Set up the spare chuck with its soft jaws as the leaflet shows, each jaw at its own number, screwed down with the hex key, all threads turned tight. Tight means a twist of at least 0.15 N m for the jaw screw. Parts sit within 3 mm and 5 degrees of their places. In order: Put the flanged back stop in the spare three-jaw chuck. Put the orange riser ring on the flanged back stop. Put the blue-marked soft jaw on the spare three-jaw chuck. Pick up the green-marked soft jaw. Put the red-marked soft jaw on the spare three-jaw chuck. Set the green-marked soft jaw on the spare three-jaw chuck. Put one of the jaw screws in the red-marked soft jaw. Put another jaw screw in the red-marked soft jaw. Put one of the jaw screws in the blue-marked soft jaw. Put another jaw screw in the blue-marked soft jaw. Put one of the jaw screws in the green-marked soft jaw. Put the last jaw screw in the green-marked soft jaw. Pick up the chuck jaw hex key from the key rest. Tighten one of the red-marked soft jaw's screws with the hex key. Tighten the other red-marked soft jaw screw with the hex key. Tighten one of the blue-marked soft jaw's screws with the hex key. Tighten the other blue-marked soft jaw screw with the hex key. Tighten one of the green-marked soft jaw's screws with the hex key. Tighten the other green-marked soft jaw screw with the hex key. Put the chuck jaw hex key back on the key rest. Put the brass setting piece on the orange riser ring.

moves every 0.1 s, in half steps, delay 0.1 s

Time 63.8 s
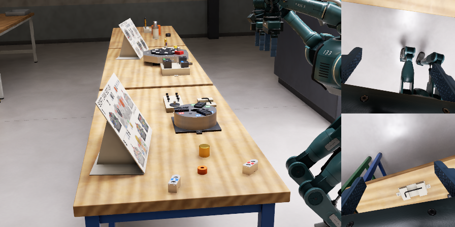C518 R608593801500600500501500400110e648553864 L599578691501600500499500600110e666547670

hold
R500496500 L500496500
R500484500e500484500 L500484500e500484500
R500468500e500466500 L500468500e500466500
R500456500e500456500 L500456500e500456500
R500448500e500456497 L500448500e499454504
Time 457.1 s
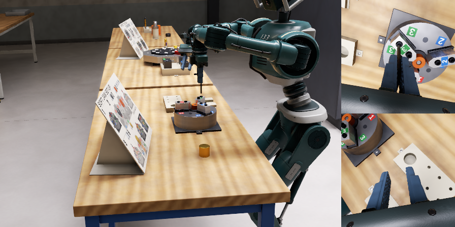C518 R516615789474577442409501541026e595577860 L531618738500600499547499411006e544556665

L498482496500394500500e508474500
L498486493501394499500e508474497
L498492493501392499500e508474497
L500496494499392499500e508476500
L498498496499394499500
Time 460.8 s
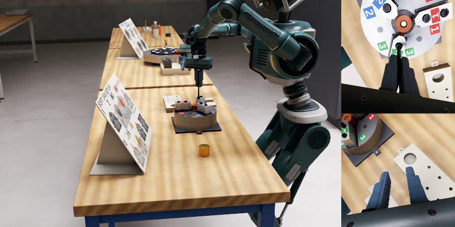C518 R516615789474577442409501541026e595577860 L530622732500600499421501562006e556531673

L504500496500614500500e480528471
L503500494500614500500
L501500496500614500500e482530473
L500500494500616497500
L498500496500614497500e484530480
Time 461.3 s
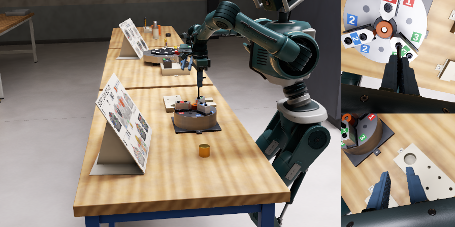C518 R516615789474577442409501541026e595577860 L530622731500600499507501600006e551539665

L498500496500614500500
L498500496501616501500e488528484
L497500497500616500500
L496500499500614500500e490528488
L496500499500616500500
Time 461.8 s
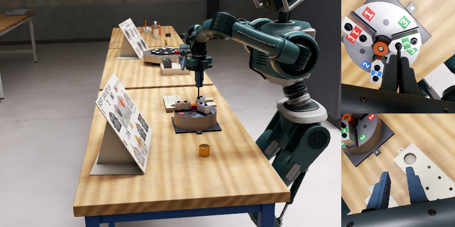C518 R516616789475577442409501541026e595577860 L529622729500600499595500530006e547547660

L494500500500616500500e491524492
L494500500500616500500
L494500503500616500500
L494498503503614500500e493524496
L496498504503616500500
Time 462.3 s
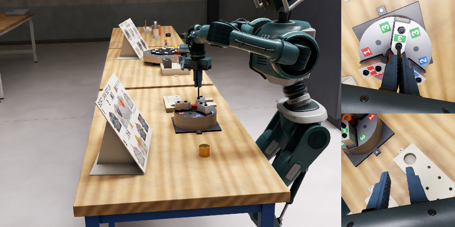C518 R516615789474577442409501541026e595577860 L528622730501600499570499429006e545555659

L497498506501616501500e496516499
L497500506501616501500
L499500507500614500500e496516502
L500500506501614501500
L502500507501616501500e497512500
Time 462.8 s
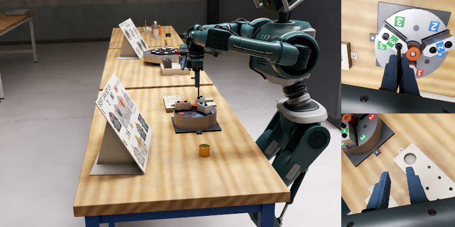C518 R516615789474577442409501541026e595577860 L528622731500600499469499405006e543560659

L503500506501616501500
L503498506500606500500
L502492504501566499500
L499488501501524499500
L500492500
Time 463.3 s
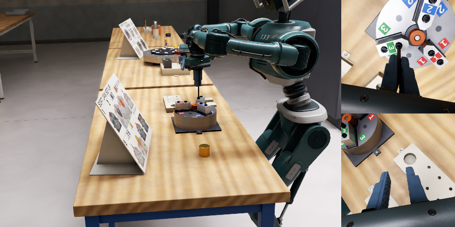C518 R516615789474577442409501541026e595577860 L528621732501600498419500441006e543562660

L501498499
hold
hold
L499494499500450500500e504482498
L497488497500402500500
L497486497500386500500
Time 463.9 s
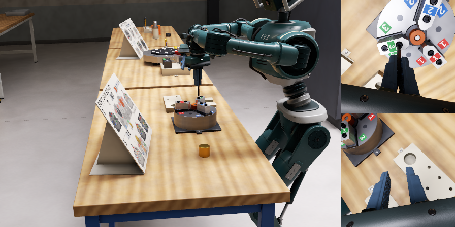C518 R516616789475577442409501541026e595577860 L528619732501600499446499416006e543559659

L498488496500384500500e507476495
L500488494500382500500e508470497
L501488496500382500500e508472497
L501490496500384500500e508474500
L501490496499384499500e508474500
